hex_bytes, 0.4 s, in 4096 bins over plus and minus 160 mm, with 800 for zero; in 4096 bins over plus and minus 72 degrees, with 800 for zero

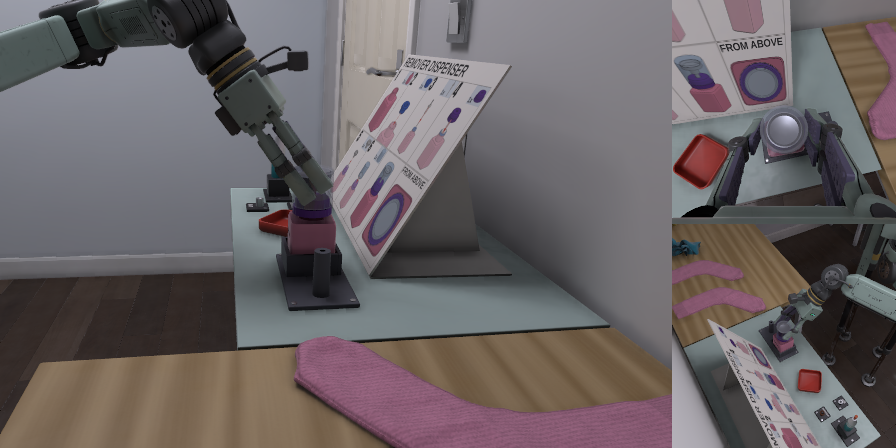R -24 167 686, 61 79 -1, -1 0 -100, 50. Camera 293, 1 31 95, 100 -4 0

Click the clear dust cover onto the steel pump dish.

7B680185F800800800A66
